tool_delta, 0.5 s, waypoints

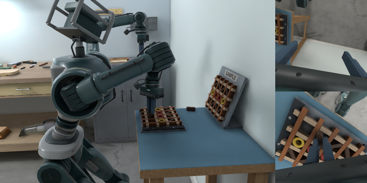R 50 430 1080, -5 100 -5, -74 0 67, 11. L 16 210 1430, 0 100 0, -4 0 100, 110. Base. Camera 491, -1 29 96, 100 3 0

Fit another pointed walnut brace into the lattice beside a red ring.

R498500505501495501490 L500500500 B500500500
